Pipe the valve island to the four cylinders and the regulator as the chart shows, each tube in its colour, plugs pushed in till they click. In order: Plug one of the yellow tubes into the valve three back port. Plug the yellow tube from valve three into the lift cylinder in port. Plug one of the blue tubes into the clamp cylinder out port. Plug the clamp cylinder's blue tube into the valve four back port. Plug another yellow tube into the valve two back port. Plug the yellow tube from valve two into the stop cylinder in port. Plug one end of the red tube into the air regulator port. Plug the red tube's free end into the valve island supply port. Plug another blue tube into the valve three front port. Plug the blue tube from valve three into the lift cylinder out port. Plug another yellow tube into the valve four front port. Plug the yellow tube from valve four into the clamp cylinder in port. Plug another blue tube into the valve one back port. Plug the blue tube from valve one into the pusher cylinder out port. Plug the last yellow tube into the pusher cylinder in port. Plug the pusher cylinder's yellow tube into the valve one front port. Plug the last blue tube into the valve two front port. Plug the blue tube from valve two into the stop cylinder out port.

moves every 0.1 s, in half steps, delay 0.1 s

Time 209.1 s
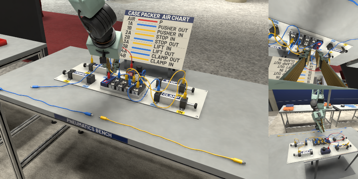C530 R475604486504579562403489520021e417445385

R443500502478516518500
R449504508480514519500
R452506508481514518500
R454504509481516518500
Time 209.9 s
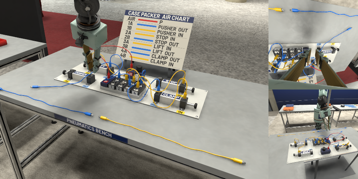C530 R453605489492593537417473549021e405443394

R448506512476520524500
R448506512476520524500
R448508512477520525500
R447508514478520524500
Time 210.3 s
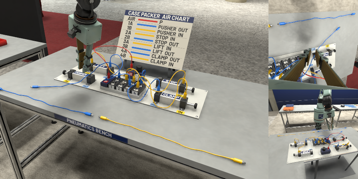C530 R442606491481596522431471566021e403448402

R450508513478520524500
R450508513477520525500
R448508515478520526500
R447510514478520526500
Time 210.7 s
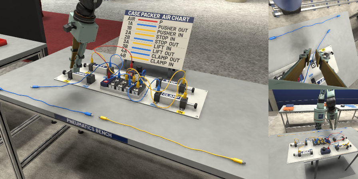C530 R430607494467594510448473581021e403456409

R448510515480520525500
R448512515480520525500
R444512514478520526500
R444518514478520526500
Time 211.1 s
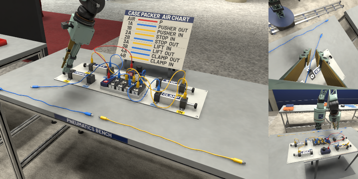C530 R419609497453588501465480592021e404465417

R444522514478520526500
R444526514478520526500
R444534514478520526500
R448540509483520525500
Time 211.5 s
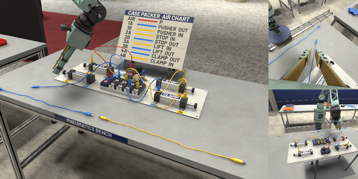C530 R407615499439579494482493598021e406478424

R455540508487516520500
R465536506491512516500
R472534507493508510500
R479526502
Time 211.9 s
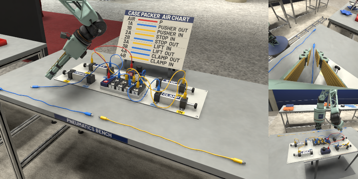C530 R399623501430572493491501600021e408488429

R483520501500502503500
R492510500501502501500
hold
hold
